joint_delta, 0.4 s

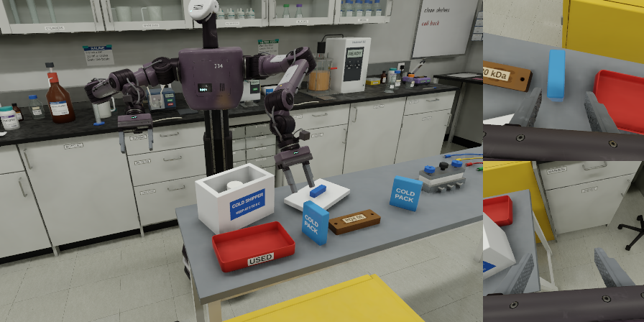R joints 52 67 -43 120 -66 -31 -65, 564 -249 267, 70 12 -70, 16 -99 0, 80. L joints 102 30 -124 68 -54 -12 -26, 712 293 168, 50 25 -83, 41 -91 -3, 56. Torso joints 802. Base. Camera 1545 74 629, -92 3 -40, 5 100 -3

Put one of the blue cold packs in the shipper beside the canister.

R499501500501502499499500 L461518501488564430498500 T501 B500500500
